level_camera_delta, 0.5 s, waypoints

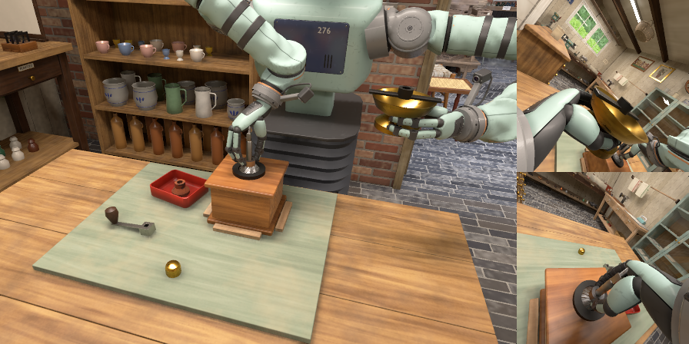R -12 347 642, 8 98 -17, -91 0 -42, 17, tips 12 24 104, 20 55 106, 5 54 104. L 242 228 585, -93 -4 36, 36 0 93, 48, tips 13 -11 104, 17 -68 105, 3 -74 105. Base. Camera 488, 1 51 86, 100 -2 0

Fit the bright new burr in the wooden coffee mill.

R501453499501499501512t501493500i500507500m500508500 L500500499500500500485t502479496i503511499m498511498 B500500500
